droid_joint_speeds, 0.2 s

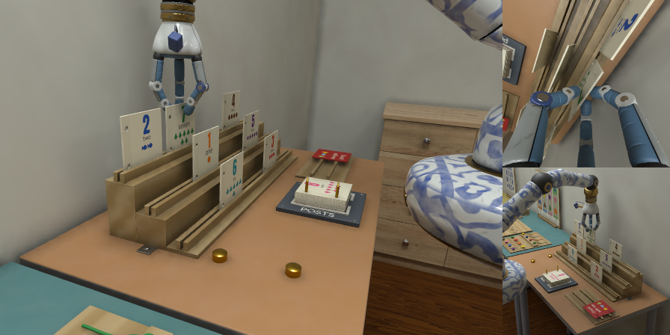R joints -4 50 15 56 -12 75 17, 651 118 192, 1 1 -100, 100 0 1, 17, tips 0 -19 147, 13 7 147, -13 7 147. Torso joints 498. Base. Camera 277 701 301, 34 -89 -31, -93 -37 5

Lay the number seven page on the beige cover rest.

[0.00, 0.01, 0.00, -0.01, 0.00, -0.01, 0.00, 0.96, 0.000, 0.017, 0.001, -0.017, -0.011, 0.001, 0.017, -0.011, 0.001, 0.000, 0.000, 0.000, 0.00]
